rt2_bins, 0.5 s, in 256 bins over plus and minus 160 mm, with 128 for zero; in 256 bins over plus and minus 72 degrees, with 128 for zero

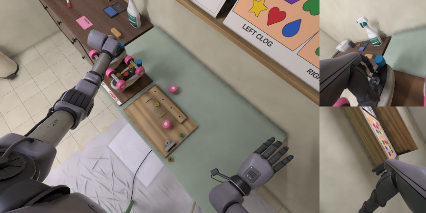R 444 -255 299, 75 -49 -44, 58 16 80, 96, tips 15 -12 123, 26 105 124, 5 106 125, -16 106 122, -40 102 103. L 589 591 135, 1 -1 -100, -80 -60 0, 18, tips 15 -24 109, 23 -69 110, 5 -43 74, -11 -40 66, -27 -38 59. Base. Head 33 69. Camera 207 30 869, 30 20 -93, 54 -84 0

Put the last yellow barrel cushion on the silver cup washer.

0 128 128 128 128 128 128 0 128 128 128 128 128 128 128 128 128 128 128 128 128 128 128 128 128 155 128 128 128 208 128 128 128 128 128 128 128 128 128 128 128 128 128 128 128 128 128 128 128 128
